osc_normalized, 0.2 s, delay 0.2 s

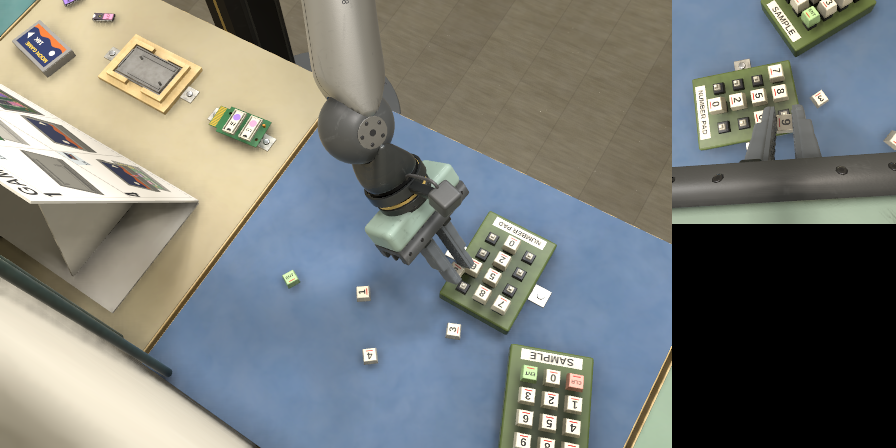R 572 -403 79, 60 -8 -80, -12 -99 0, 14. Base. Camera 673 -671 822, -31 29 -90, 83 54 -11

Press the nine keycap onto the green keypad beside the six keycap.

[0.011, -0.001, -0.013, 0.000, -0.005, 0.020, 1.00, 0.000, 0.000, 0.000]
